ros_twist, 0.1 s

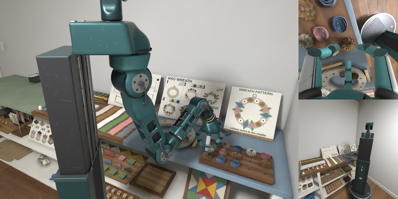R 430 198 944, -1 1 -100, -99 -15 1, 52, tips 0 -34 152, 30 17 152, -30 17 152. Base. Camera 119 -634 1535, 3 93 -38, 100 -3 0

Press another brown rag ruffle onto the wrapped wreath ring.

twist: {linear: {x: 0.008, y: -0.007, z: 0.002}, angular: {x: 0.00, y: 0.00, z: 0.00}}
gripper: {position: 0.052}
thumb: {thumb_x: 0.000, thumb_y: 0.000, thumb_z: 0.000}
index: {index_x: 0.000, index_y: 0.000, index_z: 0.000}
middle: {middle_x: 0.000, middle_y: 0.000, middle_z: 0.000}
cmd_vel: {linear: {x: 0.000, y: 0.000}, angular: {z: 0.00}}
